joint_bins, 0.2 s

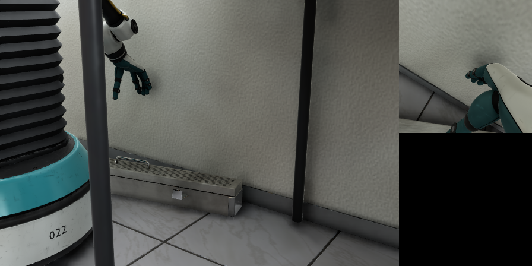R joints 33 -8 31 149 17 -152, 499 -35 312, -3 -2 -100, 100 -1 -3, 96, tips 15 -12 123, 21 106 124, 4 106 125, -13 107 122, -28 104 102. Torso joints 165. Camera -598 -1104 650, 78 55 -30, 58 -81 1

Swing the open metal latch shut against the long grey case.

133 135 128 136 153 120 255 128 128 128 128 128 128 128 128 128 128 128 128 128 128 128 128
